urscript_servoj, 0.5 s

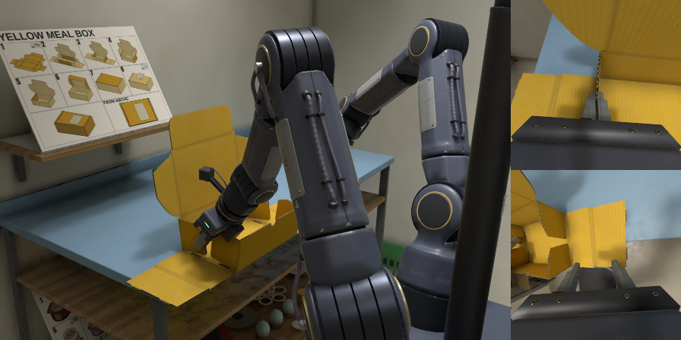R joints 15 18 -20 97 21 60 -43, 435 -364 895, 22 42 -88, 0 -90 -43, 56. L joints -50 44 -19 109 -80 24 104, 513 -10 859, 64 0 -77, 0 -100 0, 2. Torso joints 428. Base. Camera -161 714 1346, 56 -77 -31, -81 -59 1
servoj([0.2656, 0.3123, -0.3576, 1.7000, 0.3589, 1.0448, -0.7573]) # right
rq_move(125) # right
servoj([-0.8663, 0.7662, -0.3321, 1.9056, -1.3885, 0.4265, 1.8220]) # left
rq_move(250) # left
set_torso([0.428])
set_base([0.000, 0.000, 0.0000])

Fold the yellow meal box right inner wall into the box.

servoj([0.7627, 0.4979, -0.2980, 1.8664, 0.9985, 1.0517, -1.5507]) # right
servoj([-0.8728, 0.7811, -0.3438, 1.9072, -1.4152, 0.4128, 1.8570]) # left
rq_move(255) # left
set_torso([0.427])
set_base([0.000, 0.000, -0.0003])
